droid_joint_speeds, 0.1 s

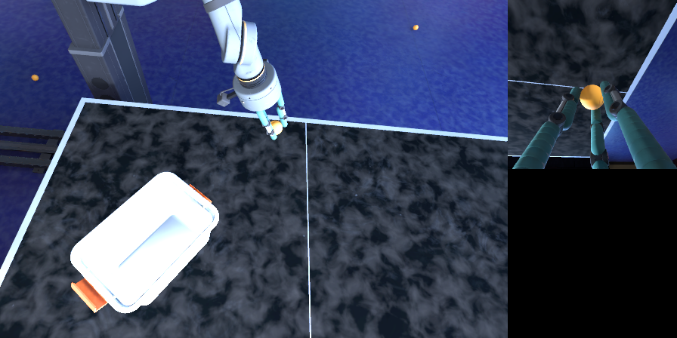R joints 74 -33 54 89 27 35 -132, 521 -404 908, 35 9 -93, -74 63 -22, 38. Torso joints 828. Camera 454 -948 1582, 2 51 -86, 100 6 6

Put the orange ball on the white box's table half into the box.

[-0.05, 0.33, -0.32, 0.10, -0.88, 0.12, 0.51, 0.74, 0.000]
